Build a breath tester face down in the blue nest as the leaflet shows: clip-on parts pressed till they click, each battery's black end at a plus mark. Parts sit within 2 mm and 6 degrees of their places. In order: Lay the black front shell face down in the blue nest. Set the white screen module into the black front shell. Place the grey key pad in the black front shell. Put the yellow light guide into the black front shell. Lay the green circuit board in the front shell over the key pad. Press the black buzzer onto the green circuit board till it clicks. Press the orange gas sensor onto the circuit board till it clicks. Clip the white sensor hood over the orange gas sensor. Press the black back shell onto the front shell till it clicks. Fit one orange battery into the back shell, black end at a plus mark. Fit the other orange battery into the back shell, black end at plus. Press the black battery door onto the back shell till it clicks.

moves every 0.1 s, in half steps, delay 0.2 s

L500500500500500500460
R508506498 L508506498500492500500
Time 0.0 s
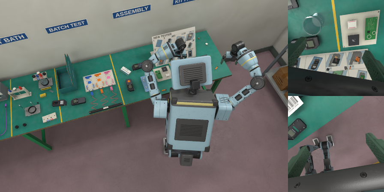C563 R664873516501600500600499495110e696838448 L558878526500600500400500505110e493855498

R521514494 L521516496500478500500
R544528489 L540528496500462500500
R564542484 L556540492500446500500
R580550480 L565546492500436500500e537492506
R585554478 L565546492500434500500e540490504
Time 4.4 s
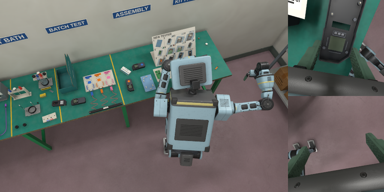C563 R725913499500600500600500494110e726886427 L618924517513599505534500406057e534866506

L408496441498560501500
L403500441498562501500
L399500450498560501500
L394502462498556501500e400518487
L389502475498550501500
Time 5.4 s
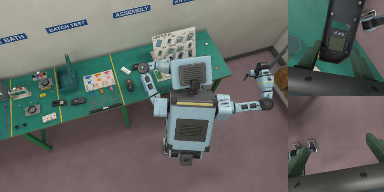C563 R725913499500600500600500494110e726886427 L565917498512599493443501418057e482872501

L388500518499530503500
L389502520501530502500
L387502521501528502500
L386502519499528503500e443524435
L388500518498530501500e450522436
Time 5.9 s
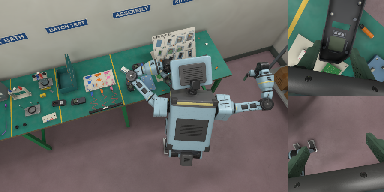C563 R725913499500600500600500494110e726886427 L535917503510599489422501437057e458882487

L389500520500530500500e459522440
L389502520501528502500e464520442
L393504518499526503500e471514447
L416514515499522503500e479514462
L445522510501516502500e487514475
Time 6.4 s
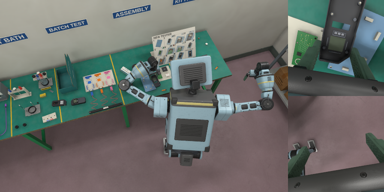C563 R725913499500600501600500494110e726886427 L505918509507599487408501461057e444888469

L473516504
L492506502
hold
hold
L503518501500498500500
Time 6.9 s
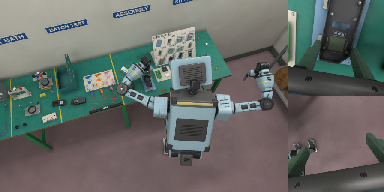C563 R725913499500600500600500494110e726886427 L492921511504599487404500472057e441891463

L504534500500496500500
L502534499498496501500
L500524500
L500512500
hold
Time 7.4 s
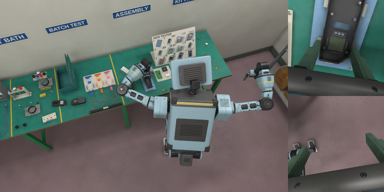C563 R725913499500600500600500494110e726886427 L492927511504599486405500470057e441893462

hold
L500502500500500500506
hold
hold
hold
hold
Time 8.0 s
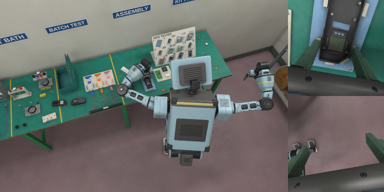C563 R725913499500600500600500494110e726886427 L492928511504599487405500470063e440893462

hold
L503482501500498500500
L511460504500492500483
L531452509503474501500
L552458514504454503500
L565474519504442503500
L569490521505438502500e524478539
